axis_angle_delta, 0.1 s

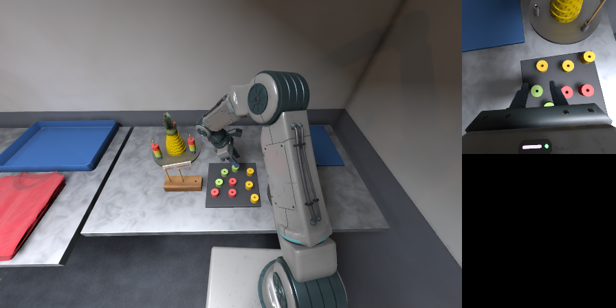R 522 148 92, -1 -50 -87, -100 1 0, 44. Base. Camera 2 154 716, 66 3 -75, 4 -100 0

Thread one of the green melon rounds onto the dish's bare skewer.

position: 0.6 0.6 -1.8; rotation: -0.64 -0.41 0.65 0.8
